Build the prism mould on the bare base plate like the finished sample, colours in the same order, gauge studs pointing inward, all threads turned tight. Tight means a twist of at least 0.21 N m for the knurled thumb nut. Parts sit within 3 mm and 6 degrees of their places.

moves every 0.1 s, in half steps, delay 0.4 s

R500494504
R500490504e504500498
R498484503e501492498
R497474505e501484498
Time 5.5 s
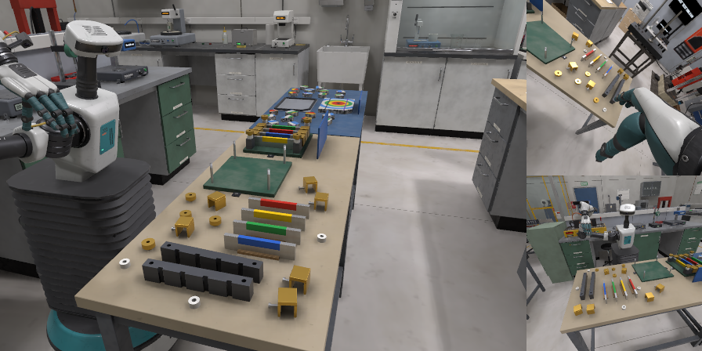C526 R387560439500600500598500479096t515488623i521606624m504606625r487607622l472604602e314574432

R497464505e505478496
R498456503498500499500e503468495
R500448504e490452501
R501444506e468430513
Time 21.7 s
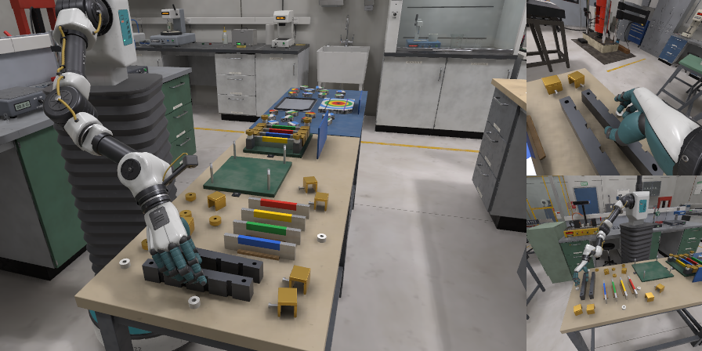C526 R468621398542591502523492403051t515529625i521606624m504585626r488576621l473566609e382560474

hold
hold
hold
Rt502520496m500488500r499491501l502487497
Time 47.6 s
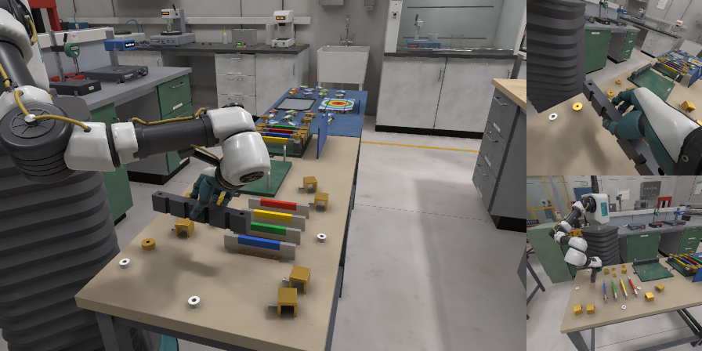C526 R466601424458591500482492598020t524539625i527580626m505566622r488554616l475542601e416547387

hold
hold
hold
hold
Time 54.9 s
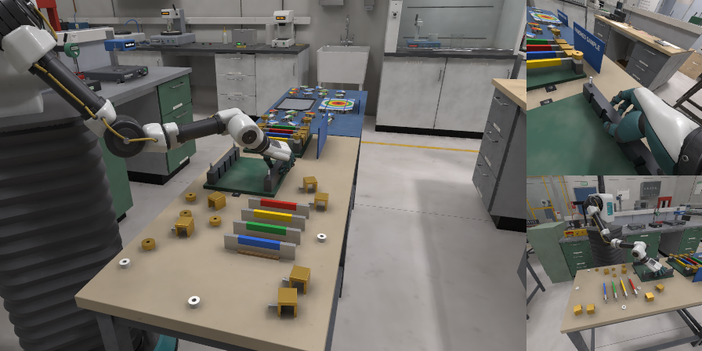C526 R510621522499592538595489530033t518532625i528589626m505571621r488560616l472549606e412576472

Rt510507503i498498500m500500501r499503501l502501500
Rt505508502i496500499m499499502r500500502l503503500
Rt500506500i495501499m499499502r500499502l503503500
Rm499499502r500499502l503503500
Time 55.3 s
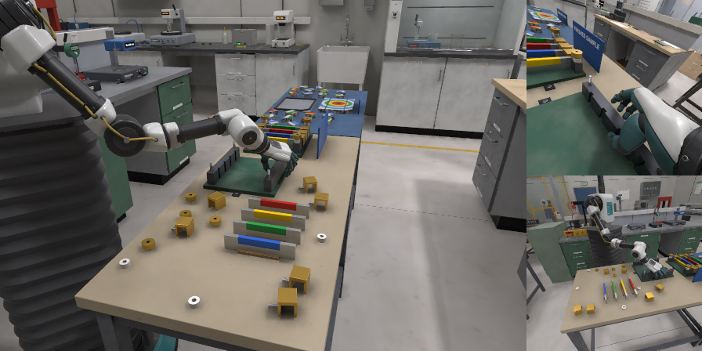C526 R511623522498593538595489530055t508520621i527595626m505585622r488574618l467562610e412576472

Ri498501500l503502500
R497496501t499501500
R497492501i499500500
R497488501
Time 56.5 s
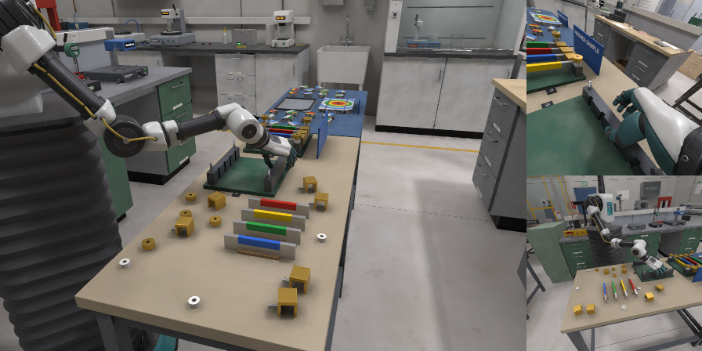C526 R510617522498593537595490531045t515529624i521593626m504584625r487576621l472566610e412576471

R497474501
hold
hold
hold
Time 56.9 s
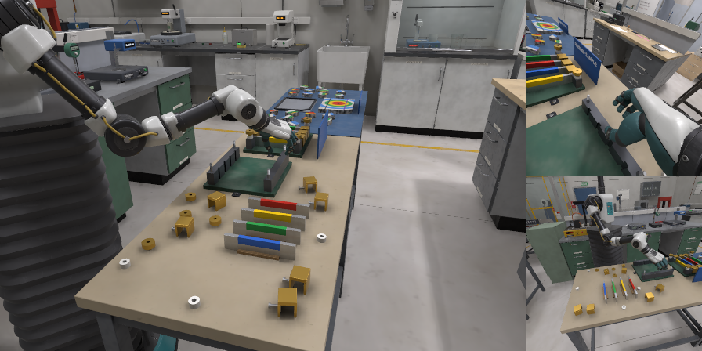C526 R510604522498593537595490530045t515529624i521593626m504584625r487576621l472566610e413576471

hold
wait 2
R499498502
hold
hold
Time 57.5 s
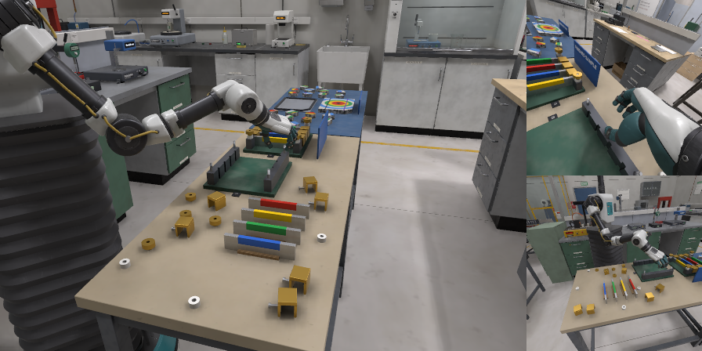C526 R510601522498593537595490531045t515529624i521593626m504584625r487576621l472566610e413575471

hold
Rt500499501i500501500
Rt500490502i500504500m500504501r500494498l501499499
Rt499476502i501508500m501511501r501478487l504488494
Rt500466499i502510499m501517500r502467467l507474477
Rt500470497m502517499r502473454l506476463
Ri501504499r501489463l502488460
Rt500492498r501498480l500498477
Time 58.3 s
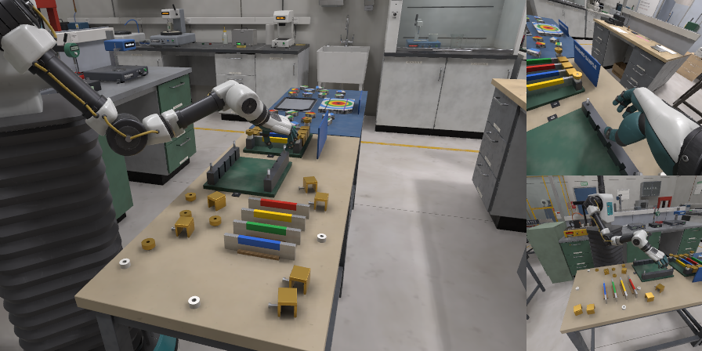C526 R510602522498593537595490531049t515526625i521595626m504585625r487574621l473566609e413575471

Rm500502500l500501492
Rr500500498l501500498
R497498493498496499500t500511501i500486501m500487500r500500498l500501497
R495498481498490499500m500488500
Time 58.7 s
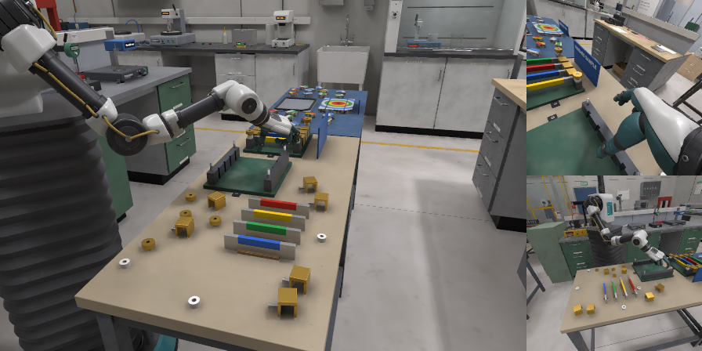C526 R510602522498593537595490531096t515490624i523605624m506604625r490540574l479538571e413575471

R496500457494482499500t500513501i501488500m500488500
R497500430489472498500t500512500i501489500m500488500
R495504402483460497500t500512500i500488500m500488500
R495506384482452496500t500511500i500488500m500488500
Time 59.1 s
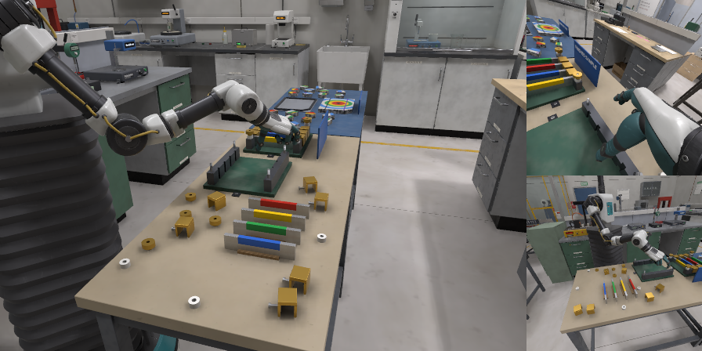C526 R510602521498593537594490531096t515491624i523601625m506603625r490540567l479539561e413575471

R492508377481450493500t500511500i500488500m500488500
R491510374482448491500t500510500i500490500m500488500
R490516376483448489500t500509500i500494500m500495500
R491520382484450488500t500503500i500497500m500496500
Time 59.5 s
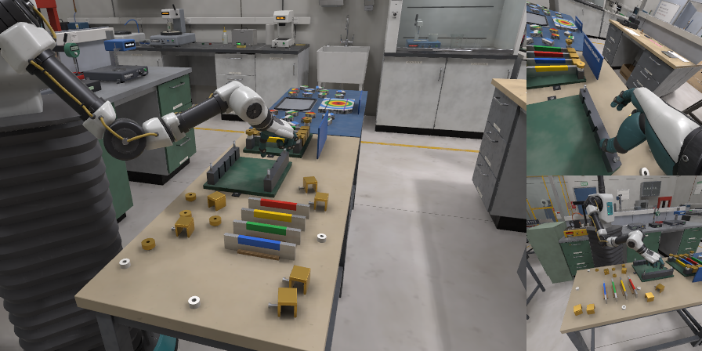C526 R509603508493595529587491549062t515508625i524584626m506585625r490540566l479539560e417574459

R492524387485452486500t500503500
R492528391487454487500i500498500
R491528408490462489500t501510498i499495499m500495499r500501498l500500498
R492528429492470490500t500504499i500498499m500498499r500501500l500500499
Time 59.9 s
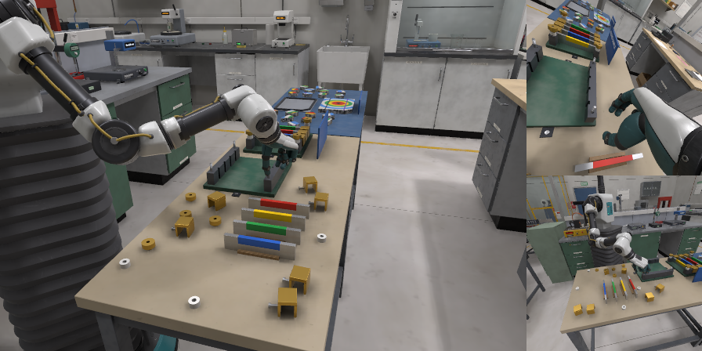C526 R508606482491599514563495578036t515520625i524571626m506572625r490540566l479539560e421569439

R494524456494480494500t500499500i500502500m500501500l501500500
R495518478498490496500m500502501r500500501
R496508491498496499500t500498501
R497502498
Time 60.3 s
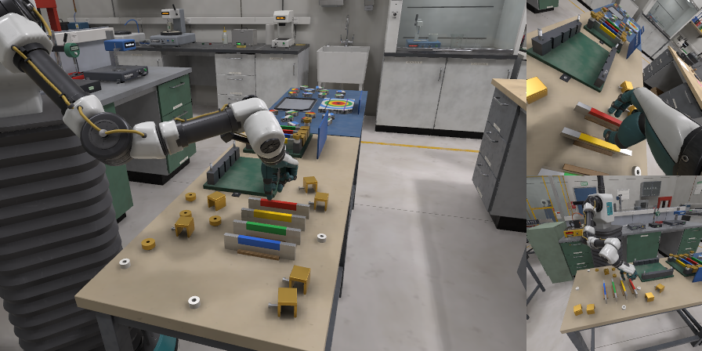C526 R507612459497600503536498593029t515525624i524568625m506569625r490540566l478539559e423563427

hold
hold
hold
R496504502
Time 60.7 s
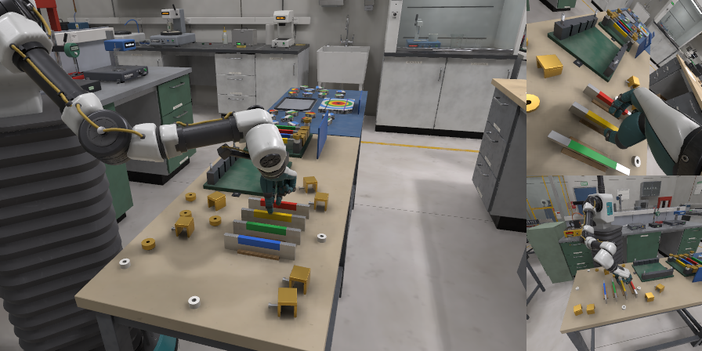C526 R507617453500600500527500596030t515524624i524569625m506569625r490541566l479539559e424561426

R496516502
R496530502
R496536502
R496532502
R496520502
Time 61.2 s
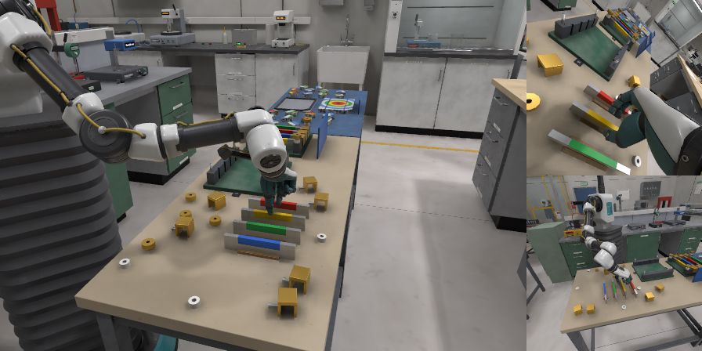C526 R507617453500600500526500596030t515525625i524570625m506569625r490541566l479539559e424561427

R497506501
hold
hold
hold
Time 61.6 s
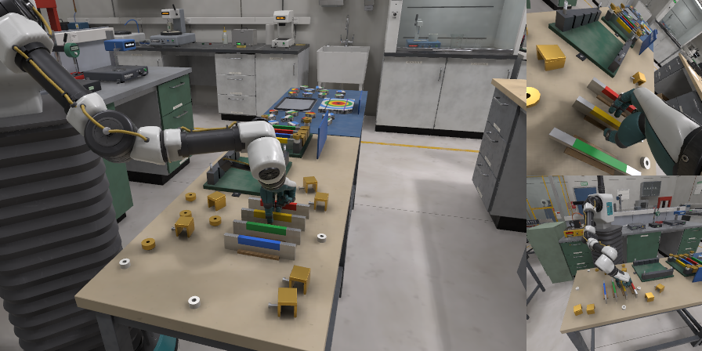C526 R506625453500600500526500596030t515525625i524570625m506569625r490541566l479539559e425562430

hold
Rt500506500i500495500m500495500
hold
Rt500506500i500495500m500494500
Rt500505500i500495500m500494500
Rt500505500i500495500m500494500
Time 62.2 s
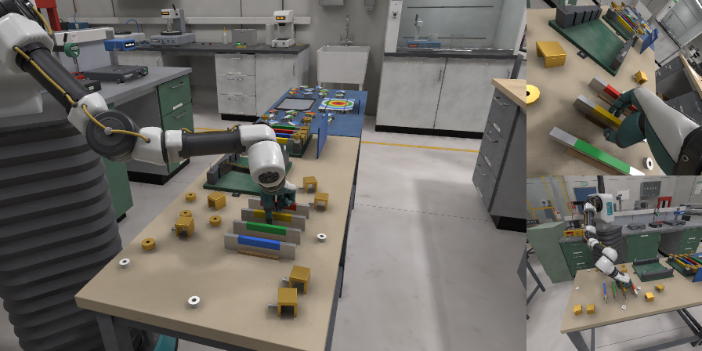C526 R507626453500600500526500596030t515525625i524569625m506569626r490541566l479539559e425562431

Rt500505500i500495500m500494500
Rt500505500i500495500m500494500
Rt500501500i500495500m500494500
Ri500495500m500499499
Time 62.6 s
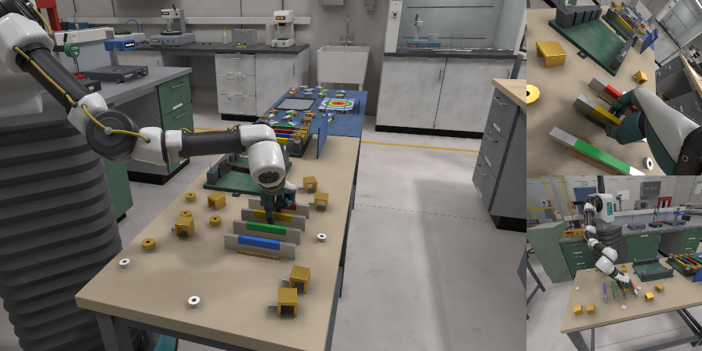C526 R506626453500600500526500596014t515532625i524562625m506561626r490541566l479539559e425562431

Rt500506498i500498499m500496498
Rt501515495i499496498m500494497r500500498l500500499
Rt502522492i498493496m499490495r500500497l500500497
Rt502522491i498491496m499489494r500500497
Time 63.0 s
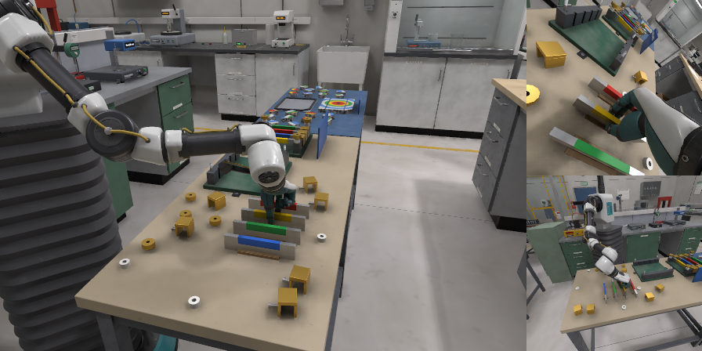C526 R507626453500600500526500596008t515534625i524557626m506557627r490541566l479539559e425562431

R497494501500502500500t502521492r500500497l501500497
R497492501m499489495r500500497
R496486502r500500497l501501498
R496474502t502521492r500500497l500500498
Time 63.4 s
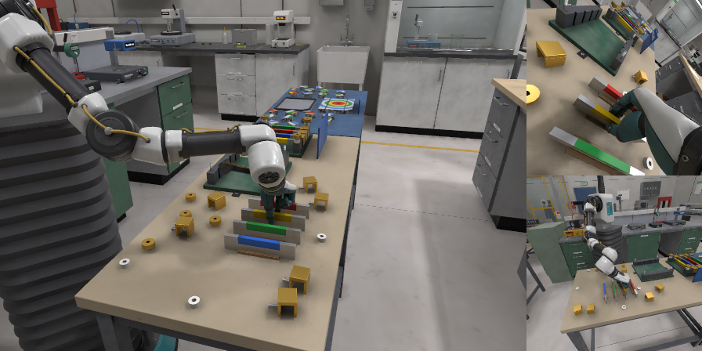C526 R506626453500600500526500596005t515536624i524557625m506556626r490541564l479539557e425562431

R497456501
R497444501r500501497l500500498
R496436502
R496442502500498500500
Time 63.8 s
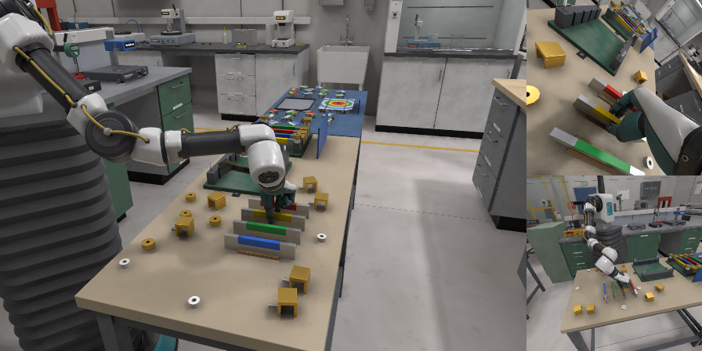C526 R506625453500600500527500596005t515537624i524556625m506556626r490540560l479540554e424563430

R497454501r499501499l500501499
R497472501
R497484501
Rr500501499l500501499
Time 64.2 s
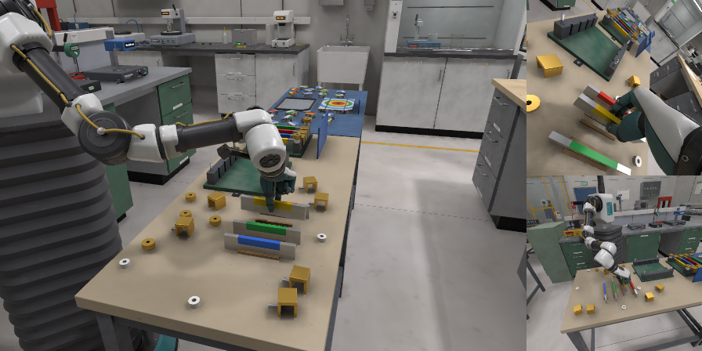C526 R506616453500600500527500596005t515537624i524557625m506556626r490541557l479540552e423562426

hold
hold
R492486514
R485478528
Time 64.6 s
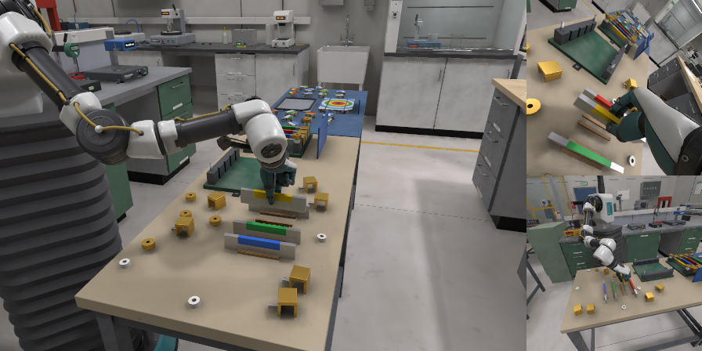C526 R507612453500600500526500596005t515537624i524557625m506556626r490542557l478541551e424560424

R476466554
R468458574
R459454597502500501500
R452458611
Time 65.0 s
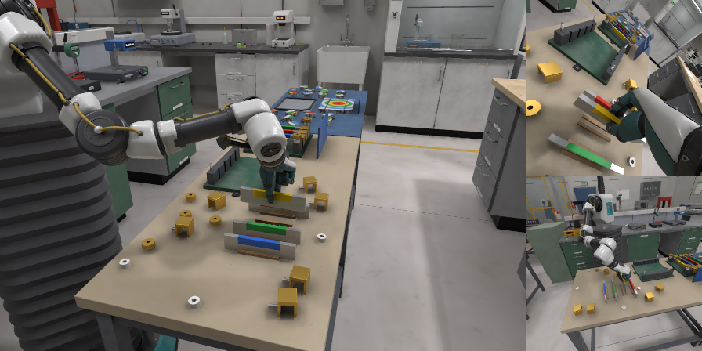C526 R506611454500600500526500596005t515537624i524557625m506556626r490543556l478542551e423561424

R448468618
R448480621502498501500
R447488623
R451494618502500501500
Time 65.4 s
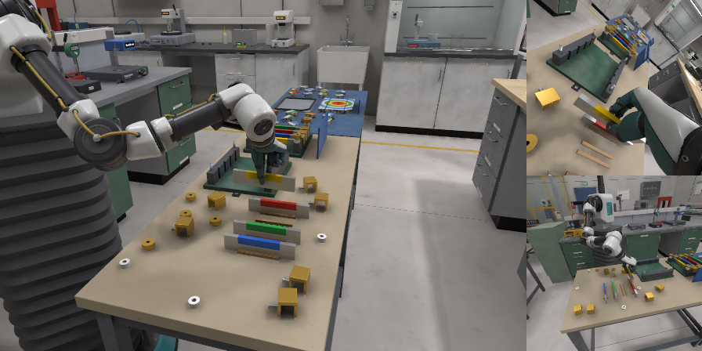C526 R500604470499600501527500596005t515537624i524557625m506556626r490543556l478542551e420565426

R457504600502500501500
R466514578
R477526549
R486530527
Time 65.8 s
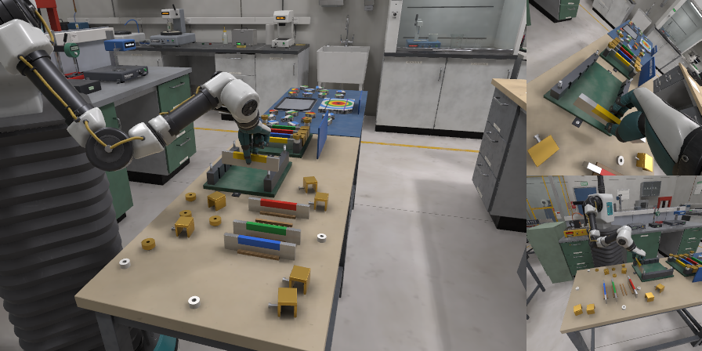C526 R489601495499600501526499597005t515537624i524557625m506556626r490543556l478542551e416574442

R494524510
R498516503
hold
hold
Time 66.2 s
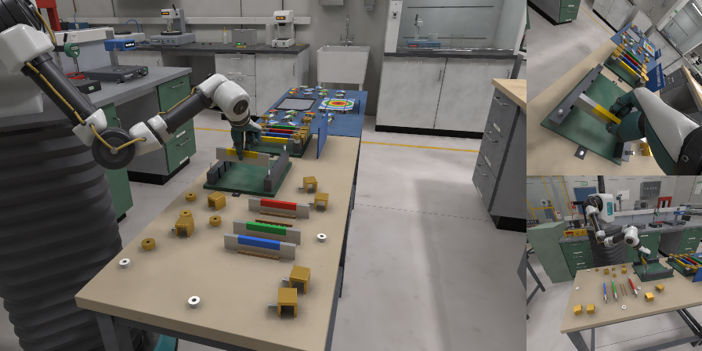C526 R484606509498600502526499597005t515537624i524557625m506556626r490543556l478542551e410579458

hold
R496496500
R496500500
R497504501500498500500
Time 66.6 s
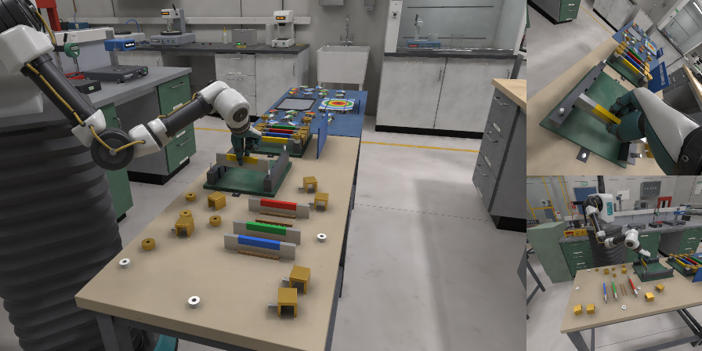C526 R484610510498600502526499597005t515537624i524557625m506556626r490543556l478542551e408580459

R499506502
R500504500
R500500500
R500500500499500497500
R497502501499500494500
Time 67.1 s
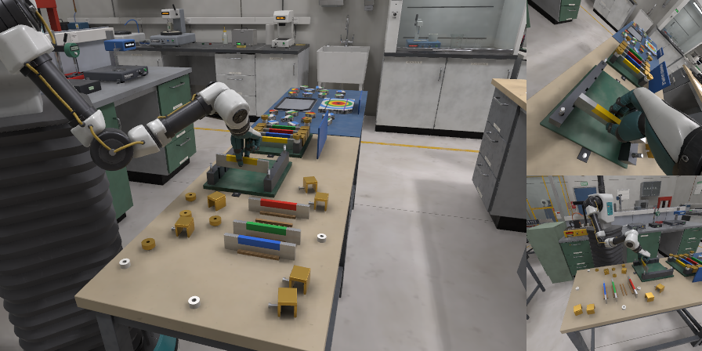C526 R483611510498600502525499597005t515537624i524557625m506556626r490543556l478542551e408580459

R496502500499500494500
R497500501499500494500
hold
hold
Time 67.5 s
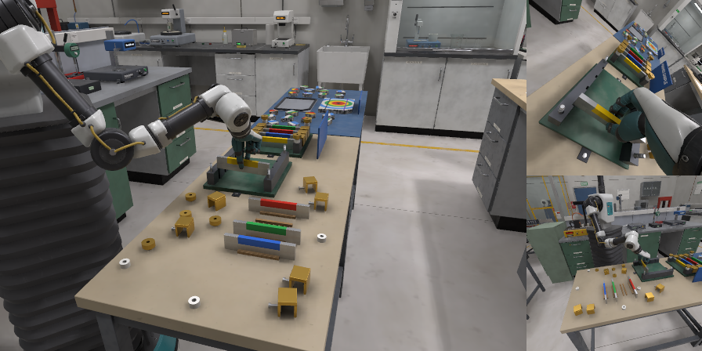C526 R484613510498600502525498597005t516537624i524557625m506556626r490543556l478542551e408580459

hold
hold
R497504501
R497514501
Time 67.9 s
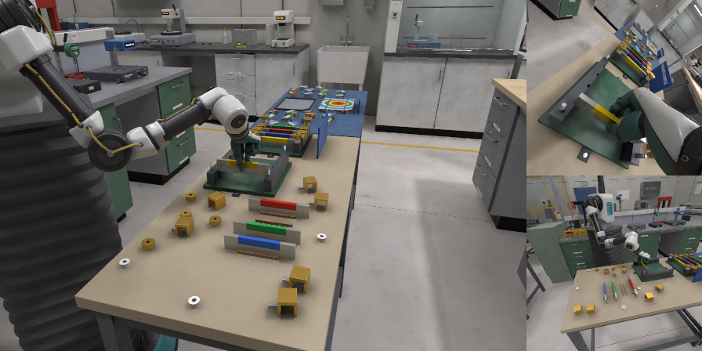C526 R484615510502600501525499597005t516537624i524557625m506556626r490543556l478542551e406581460

R497528501499500497500
R497530501
R497528501
R497516501
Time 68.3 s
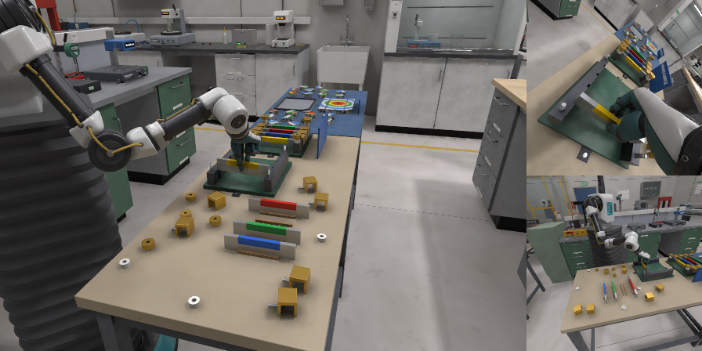C526 R484615510502600501525498597005t516537624i524557625m506556626r490543556l478542551e406581460

hold
hold
R497498501
hold
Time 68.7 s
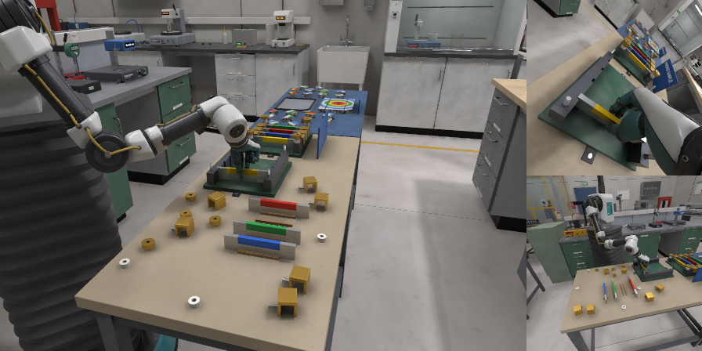C526 R484622510503600501525498597005t516537624i524557625m506556626r490543556l478542551e405582460

hold
hold
hold
R497502501t500511497i499495499m500494497
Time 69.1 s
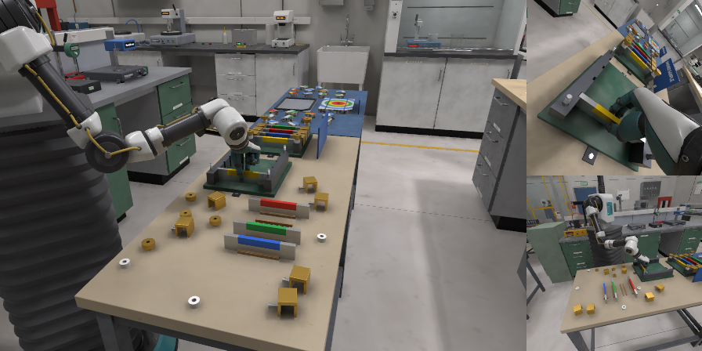C526 R484623510503600501525498597005t516537624i524557625m506556626r490543556l478542551e405582460

Rt499500500i500499500m500499500
Rt500498500i500502500m500502500
Rt500496500i500504500m500504500
Rt500491499i501511499m500512499r500499502l500499501
Rt500489499i500512500m500513499r500497503l501498505
R497490501t500493500i500508501m500508500r500498506l500499504
R496484502i499503501r500499504l501498504
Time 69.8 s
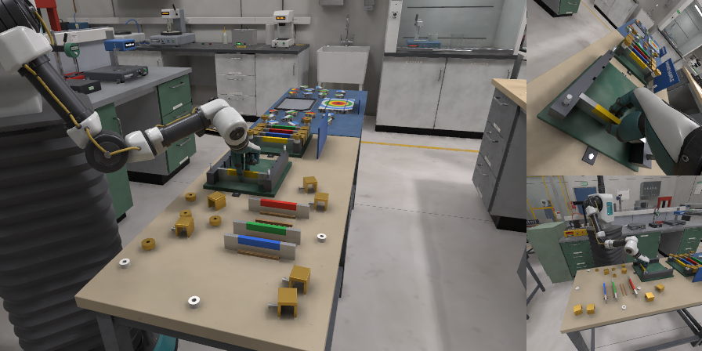C526 R484623510503600501525498597008t515534625i524557625m506557626r490543556l478542551e405582460

R497470501r500500503l500499504
R499458502r500500502l501499504
R499442502r500500502
R497432501r500500502
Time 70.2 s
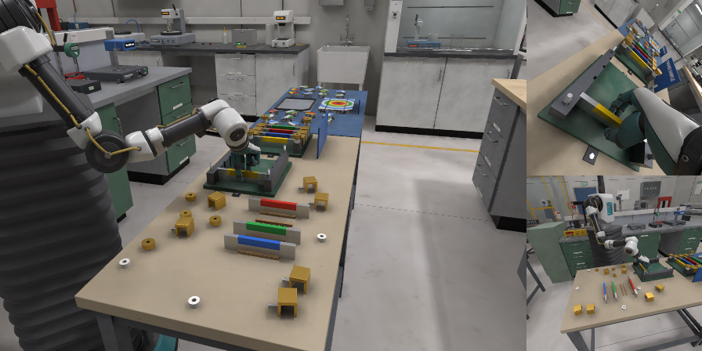C526 R484623510503600501525498597030t515525624i524569625m507570625r490540560l478540554e404582460

R497430501r500500502
R497436501r500500502
R497452501
R497470501
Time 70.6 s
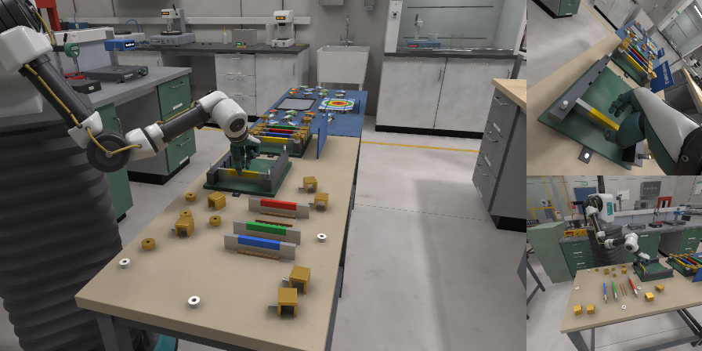C526 R484616510503600501525498597031t515524625i524570626m507570626r490540563l479539559e406581460

R497484501
hold
hold
hold
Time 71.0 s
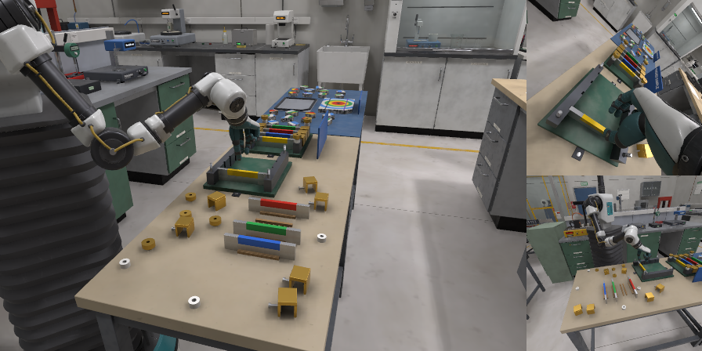C526 R484603510503600501525498597031t515524625i524570626m507570626r490540566l479539559e408580460

R500500488
R505502470
R508504441
R512508416
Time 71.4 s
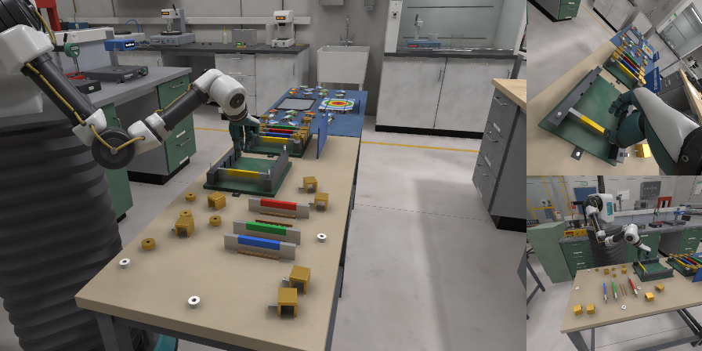C526 R484602510503600501525498597031t515524625i524570626m507570626r490540566l479539559e409580460

R516512390499502502500
R519512378
R520512373
R521514372
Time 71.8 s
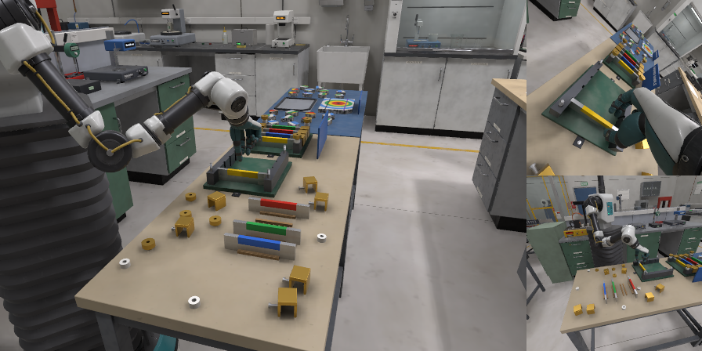C526 R485603502503600501525499597031t515524625i524570626m507570626r490540566l479539559e410579453

R521514372499500502500
R521514372
R521514372
R521514372500502500500
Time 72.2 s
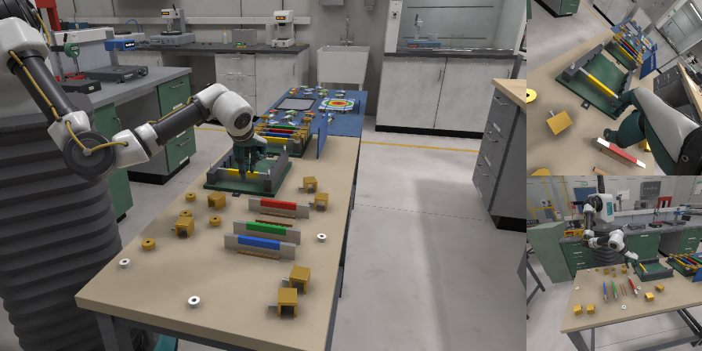C526 R489606477502600500526499597031t515524625i524570626m507570626r490540566l479539559e412572428

R520514376
R519516382499502502500
R515518403
R510520431
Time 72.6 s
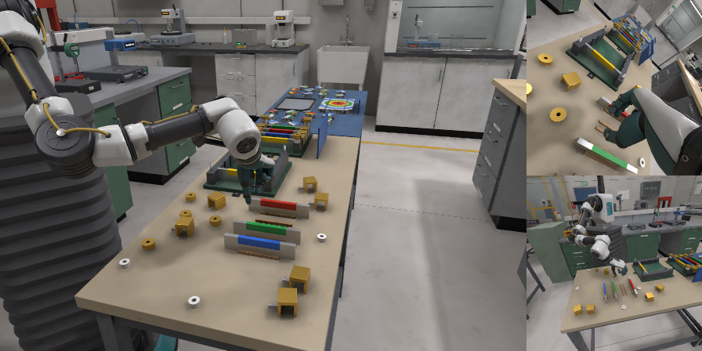C526 R494610450501600500526500597031t515524625i524570626m507570626r490540566l479539559e412560409

R504518463
R501512484
R499504497
hold
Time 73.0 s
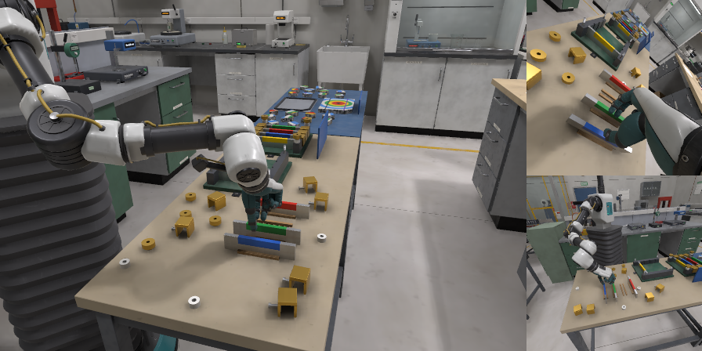C526 R498614427500600500527499596031t515524625i524570626m507570626r490540566l479539559e415552404

hold
hold
R496506502
R496516502
